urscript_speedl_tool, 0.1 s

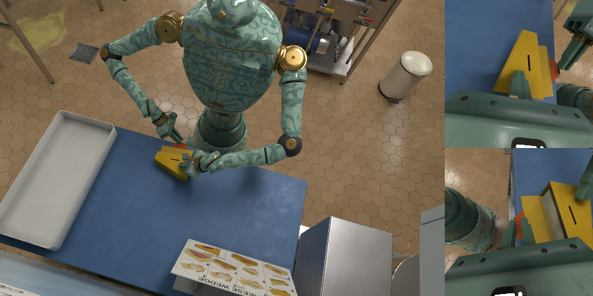R -109 1258 646, 61 71 -36, -15 -34 -93, 14. L -89 1223 507, -64 73 23, 36 1 93, 0. Base. Camera 1292, 6 90 44, 100 -7 0

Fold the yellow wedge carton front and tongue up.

speedl(in_tool([0.015, -0.079, -0.025, -0.52, -0.03, -0.48]), a=5) # right
rq_move(255) # right
speedl(in_tool([0.000, 0.000, 0.000, 0.00, 0.00, 0.00]), a=5) # left
rq_move(255) # left
set_base([0.000, 0.000, 0.00])
